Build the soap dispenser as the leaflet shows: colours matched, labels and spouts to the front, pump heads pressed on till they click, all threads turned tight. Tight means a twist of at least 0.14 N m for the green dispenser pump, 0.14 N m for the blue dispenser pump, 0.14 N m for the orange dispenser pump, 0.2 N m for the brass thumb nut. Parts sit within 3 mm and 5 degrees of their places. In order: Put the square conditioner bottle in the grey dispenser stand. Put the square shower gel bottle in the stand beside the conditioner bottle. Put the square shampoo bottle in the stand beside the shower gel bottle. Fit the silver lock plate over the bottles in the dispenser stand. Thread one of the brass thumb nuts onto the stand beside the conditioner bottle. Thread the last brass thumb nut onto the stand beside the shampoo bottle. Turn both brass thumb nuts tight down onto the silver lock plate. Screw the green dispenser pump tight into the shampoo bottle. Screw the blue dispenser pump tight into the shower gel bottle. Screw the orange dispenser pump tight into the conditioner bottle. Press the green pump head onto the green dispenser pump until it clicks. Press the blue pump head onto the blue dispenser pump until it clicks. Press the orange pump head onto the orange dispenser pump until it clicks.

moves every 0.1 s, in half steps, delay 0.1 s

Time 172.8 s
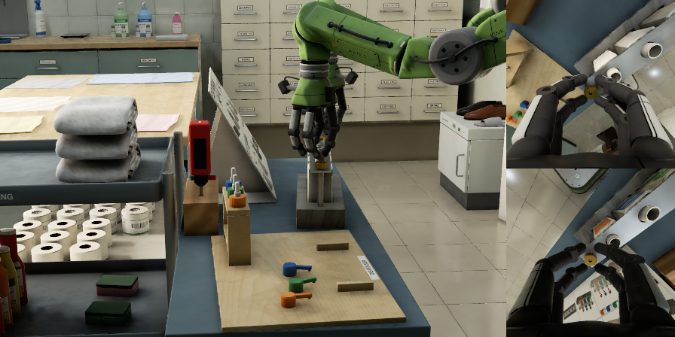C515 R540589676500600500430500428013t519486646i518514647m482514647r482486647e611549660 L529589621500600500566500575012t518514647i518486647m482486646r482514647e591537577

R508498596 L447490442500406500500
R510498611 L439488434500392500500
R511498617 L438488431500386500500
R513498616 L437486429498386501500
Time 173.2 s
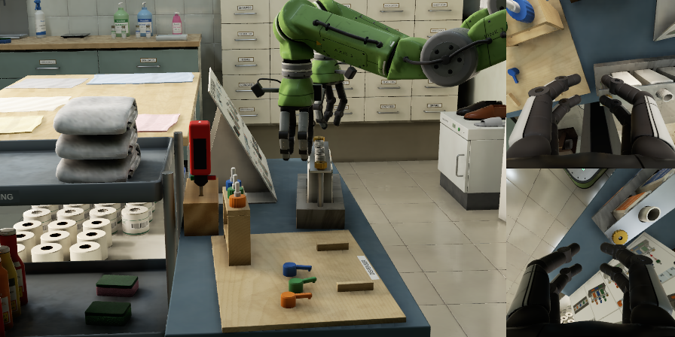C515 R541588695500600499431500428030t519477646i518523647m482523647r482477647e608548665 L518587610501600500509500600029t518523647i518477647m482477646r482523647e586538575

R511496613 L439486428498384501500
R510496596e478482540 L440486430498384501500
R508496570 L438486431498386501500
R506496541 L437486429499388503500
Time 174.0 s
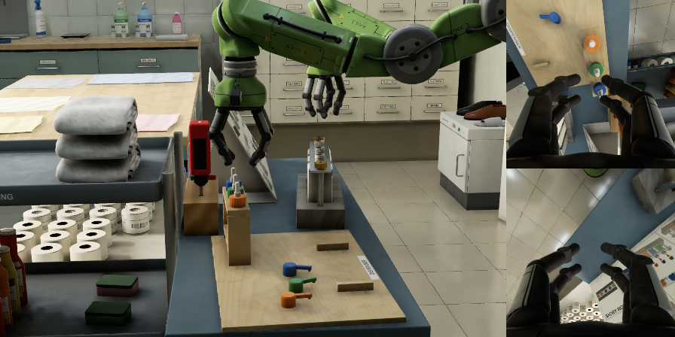C515 R544588724500600500430500428030t519477646i518523647m482523647r482477647e602544677 L492583582500600500400500505030t518523647i518477647m482477646r482523647e567535567

L497512493
hold
L502498499501500502500
hold
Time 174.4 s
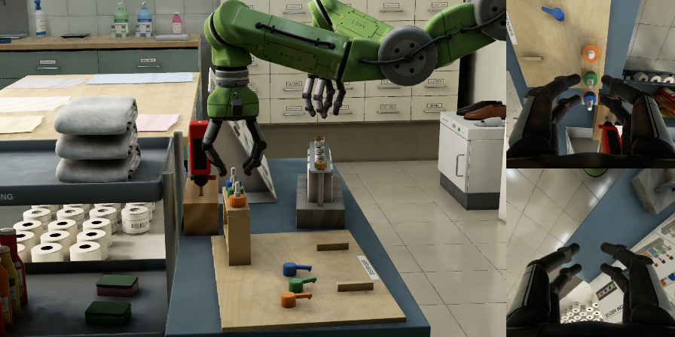C515 R544588724500600500430500428030t519477646i518523647m482523647r482477647e602544676 L490587579501600500401500489030t518523647i518477647m482477646r482523647e565536567

hold
R501498497
hold
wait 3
L504498498
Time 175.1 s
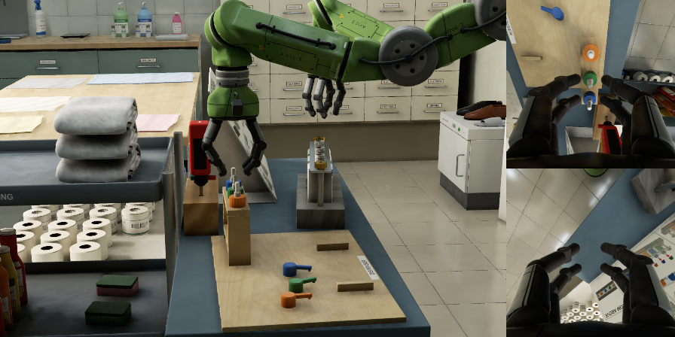C515 R544588724500600500430500428030t519477646i518523647m482523647r482477647e602544676 L490587579500600500401500489030t518523647i518477647m482477646r482523647e565536567

L504496498
hold
hold
hold
Re496510502 L504524498e498518501
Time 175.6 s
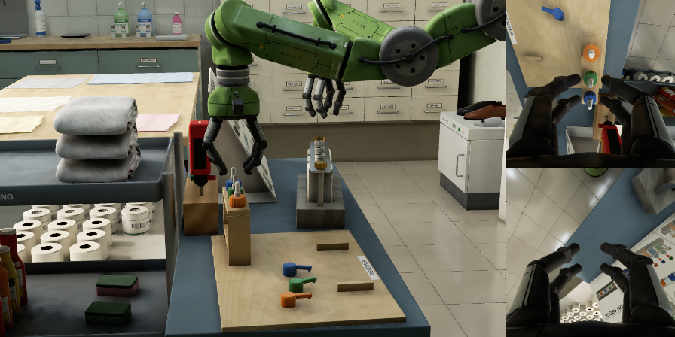C515 R544588724500600500430500428030t519477646i518523647m482523647r482477647e602544676 L490586579500600500401500489030t518523647i518477647m482477646r482523647e566536567

L504546498
L504554498
L499542498
L504528498
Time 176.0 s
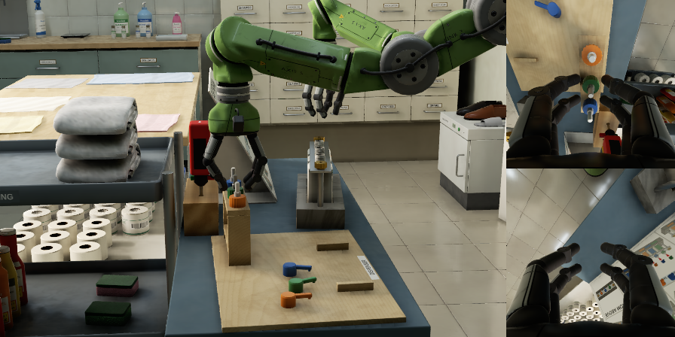C515 R543588724500600500430500428030t519477646i518523647m482523647r482477647e601545677 L490595579500600500401500489030t518523647i518477647m482477646r482523647e566539567

hold
hold
hold
Lt500497500i500503500m500502500r500497500
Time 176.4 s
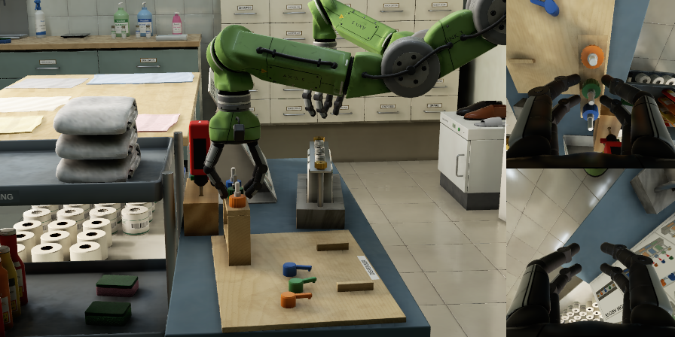C515 R544588724500600500430500428030t519477646i518523647m482523647r482477647e601545677 L490597579500600500401500489030t518523647i518477647m482477646r482523647e567540566

L501500497t500495500i500506500m500505500r500495500
Lt500495500r500495500
Lt500495500i500506500m500505500r500495500
Lt500495500i500506500m500505500r500495500
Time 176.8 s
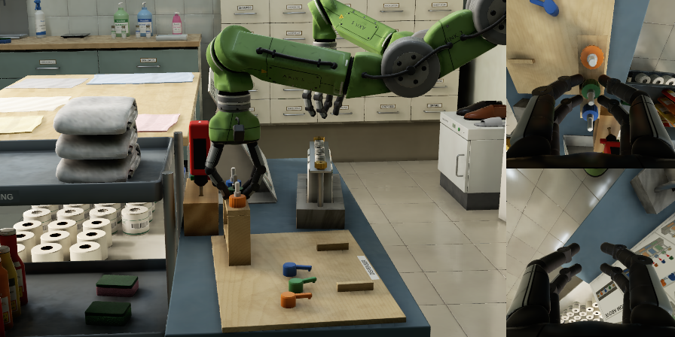C515 R544588724500600500430500428030t519477646i518523647m482523647r482477647e601545677 L490598579500600500401500489020t518518647i518482647m482481646r482519647e566540566

Lt500495500i500506500m500505500r500495500
Lt500495500i500506500m500505500r500494500
L502498499t500495500i500506500m500505500r500494500
Lt500495500i500506500m500505500r500494500
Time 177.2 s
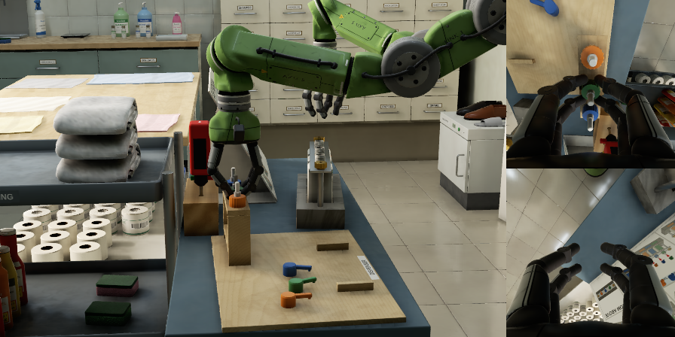C515 R544588724500600500430500428030t519477646i518523647m482523647r482477647e601545677 L490598579500600500401500489007t518512647i518489647m482486647r482513647e567540566

Lt500499500i500503499m500502500r500497499
Lt500495497i500510495m500508496r500491495
Lt500490494i500517491m500516492r500483491
L502494499t500487493i500520489m500519490r500480490
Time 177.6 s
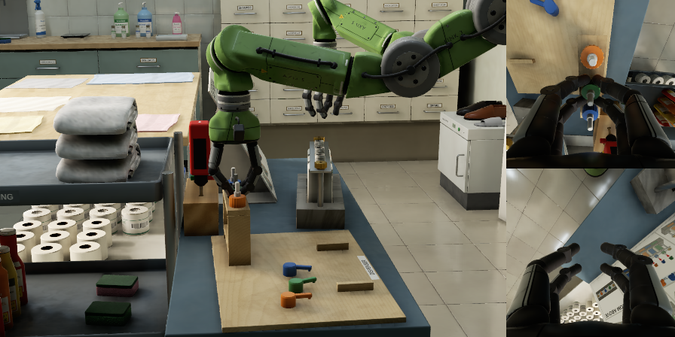C515 R544588724500600500430500428030t519477646i518523647m482523647r482477647e601545677 L490598579500600500401500489000t519508646i518492646m482490646r482509646e566540566

L502470499m500516492r500482491
L503440497i500517491
L501418497
L504410498
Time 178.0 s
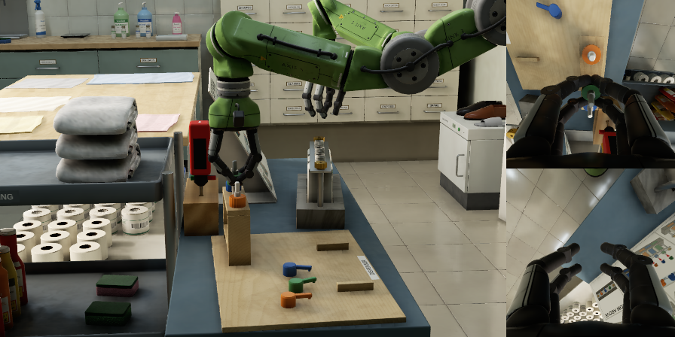C515 R543588724500600500430500428030t519477646i518523647m482523647r482477647e601545677 L490589579500600500401500489000t519507645i518494645m482492645r482508645e566539566

L502406499
L504408500499496498500
L515422515499474498500
L532444534499444498500
